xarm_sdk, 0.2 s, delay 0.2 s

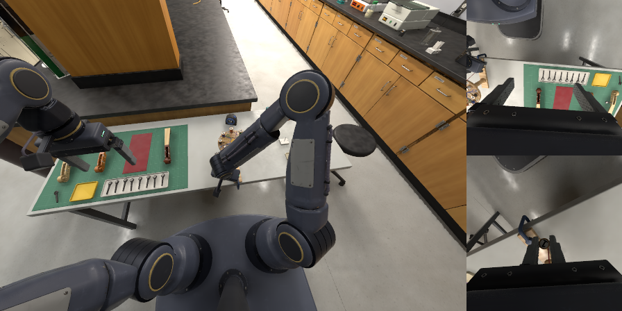R 357 -37 66, 25 -10 -96, 39 92 0, 19. L 302 281 377, 0 0 -100, 0 100 0, 110. Camera 42 -10 731, 55 -9 -83, -16 -99 0
right.set_servo_cartesian([357.0, -36.8, 65.8, 179.7, 15.4, 157.0])
right.set_gripper_position(145)
left.set_servo_cartesian([302.0, 281.4, 376.6, 180.0, -0.1, -180.0])
left.set_gripper_position(850)

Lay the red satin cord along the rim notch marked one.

right.set_servo_cartesian([394.0, -52.4, 49.0, 179.5, 23.5, 157.0])
right.set_gripper_position(276)
left.set_servo_cartesian([302.0, 281.4, 376.5, 179.9, 0.0, -180.0])
